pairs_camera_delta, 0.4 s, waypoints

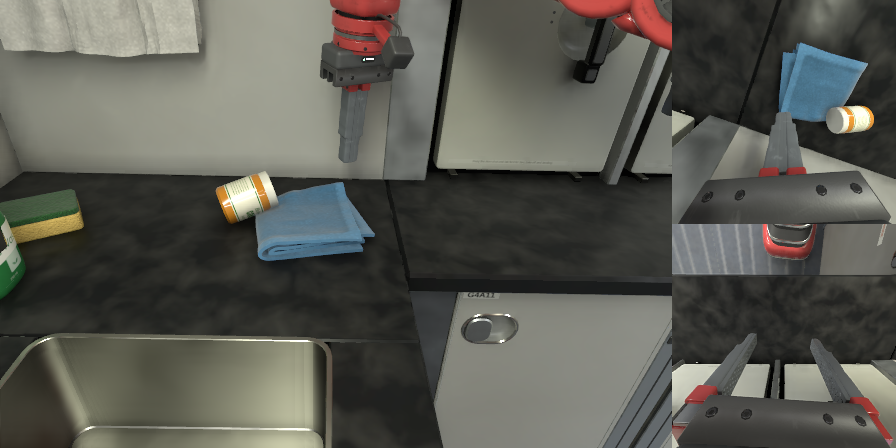R 448 -139 526, -2 85 52, -100 -7 6, 80. L 16 -97 594, -8 80 59, -86 24 -45, 0. Camera 324, 3 -85 -53

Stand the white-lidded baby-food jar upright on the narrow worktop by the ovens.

R: position x=+0 y=+0 z=+0 | L: position x=-7 y=+0 z=-3 rotation rx=-2.5 ry=+4.3 rz=+4.5 grip=+40
